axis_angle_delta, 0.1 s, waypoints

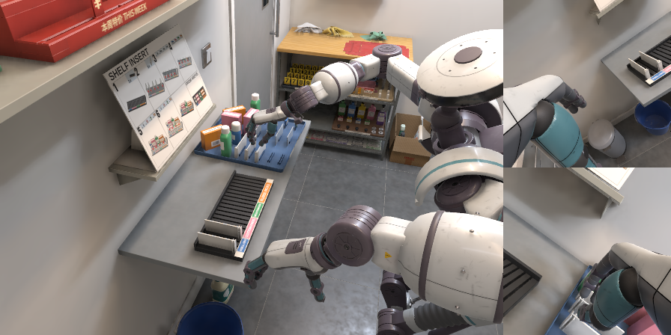R 743 -222 118, 24 5 -97, 96 15 25, 12, tips 21 42 153, 30 74 154, 5 74 154. L 439 506 262, 0 0 -100, -100 0 0, 119, tips 22 14 152, 30 -130 154, 6 -130 154. Base. Camera 342 1014 972, 26 -75 -61, -95 -33 0

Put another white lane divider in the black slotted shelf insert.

right position: 0.0 -4.1 -0.4; rotation: -0.01 -0.09 -1.00 8.0; gripper: 1.1; thumb: 0.0 0.0 -0.1; index: 0.0 -0.2 0.0; middle: 0.0 -0.1 0.0
left position: 0.0 0.0 -0.1; rotation: 0.58 0.81 0.11 0.1
base: 0.0 0.0 0.0
